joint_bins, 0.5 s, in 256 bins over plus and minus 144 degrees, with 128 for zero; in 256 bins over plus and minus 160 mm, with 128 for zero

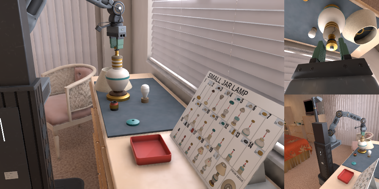R joints 68 24 91 0 65 -14, 240 -446 299, 0 0 -100, 81 59 0, 38. Torso joints 512. Base. Camera -1107 -350 498, 93 -16 -33, -17 -99 0

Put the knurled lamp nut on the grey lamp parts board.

128 128 128 128 128 128 54 128 128 128 128
